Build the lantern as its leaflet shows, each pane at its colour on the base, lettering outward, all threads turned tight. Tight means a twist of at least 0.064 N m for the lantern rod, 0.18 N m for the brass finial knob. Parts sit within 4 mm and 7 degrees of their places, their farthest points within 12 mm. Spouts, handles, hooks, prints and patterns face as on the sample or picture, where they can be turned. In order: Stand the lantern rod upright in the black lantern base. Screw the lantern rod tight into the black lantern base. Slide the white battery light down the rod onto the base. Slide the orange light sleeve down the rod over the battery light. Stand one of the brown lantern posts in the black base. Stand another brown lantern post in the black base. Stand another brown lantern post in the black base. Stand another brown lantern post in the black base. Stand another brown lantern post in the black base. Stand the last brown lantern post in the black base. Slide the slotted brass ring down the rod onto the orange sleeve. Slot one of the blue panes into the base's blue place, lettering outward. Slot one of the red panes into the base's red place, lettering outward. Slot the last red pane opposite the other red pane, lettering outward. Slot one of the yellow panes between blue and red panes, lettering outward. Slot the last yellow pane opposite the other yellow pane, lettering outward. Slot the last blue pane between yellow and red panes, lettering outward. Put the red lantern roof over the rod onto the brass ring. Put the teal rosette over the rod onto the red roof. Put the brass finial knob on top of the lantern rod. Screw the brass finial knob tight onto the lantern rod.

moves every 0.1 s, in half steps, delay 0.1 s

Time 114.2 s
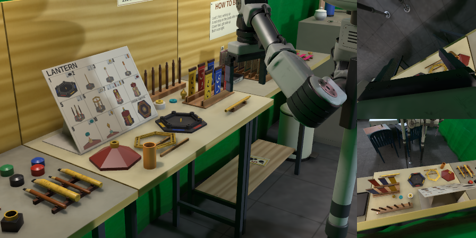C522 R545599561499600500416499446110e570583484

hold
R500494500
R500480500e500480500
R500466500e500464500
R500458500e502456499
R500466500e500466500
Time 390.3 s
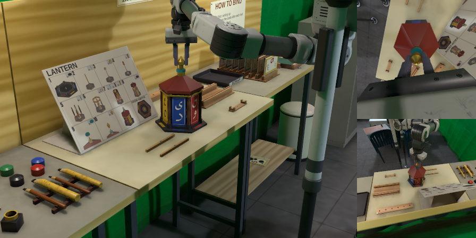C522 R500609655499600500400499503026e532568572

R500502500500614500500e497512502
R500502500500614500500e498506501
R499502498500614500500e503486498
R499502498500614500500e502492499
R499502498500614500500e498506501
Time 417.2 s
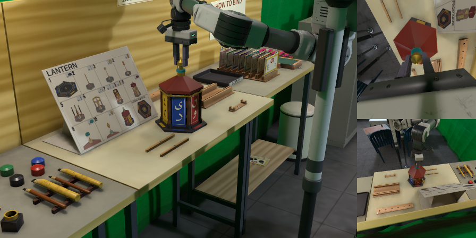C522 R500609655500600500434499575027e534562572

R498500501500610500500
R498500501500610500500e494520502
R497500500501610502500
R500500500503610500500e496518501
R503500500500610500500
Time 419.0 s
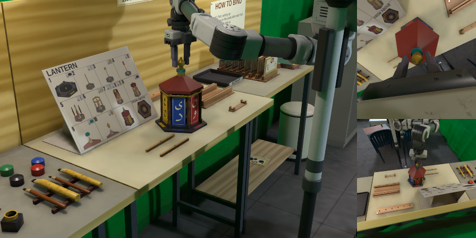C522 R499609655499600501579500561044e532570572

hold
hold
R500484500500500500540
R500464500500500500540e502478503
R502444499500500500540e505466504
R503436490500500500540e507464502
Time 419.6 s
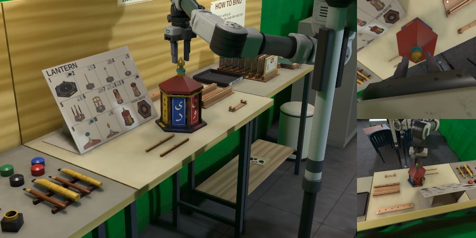C522 R500604655499600501579500561046e532568573

R504438465500500500540e520454477
R505446436500500500540e536448451
R507456420500500500528e540462437
R508468421e536484441
R507478442
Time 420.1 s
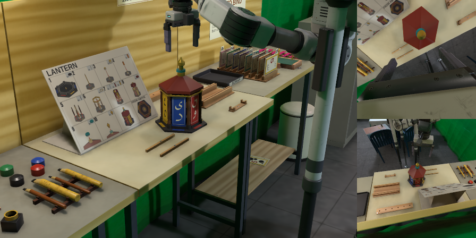C522 R501590642499600501579500561110e539558565

R505488464
R502494483
hold
hold
hold
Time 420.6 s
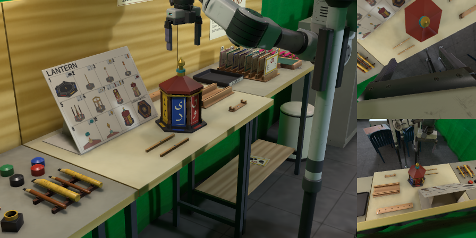C522 R502588635499600501579500561110e542557558

hold
hold
hold
hold
hold
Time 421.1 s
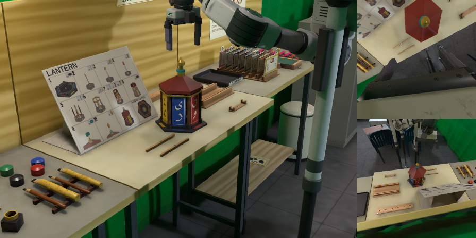C522 R502588635499600500579500561110e542557558

done
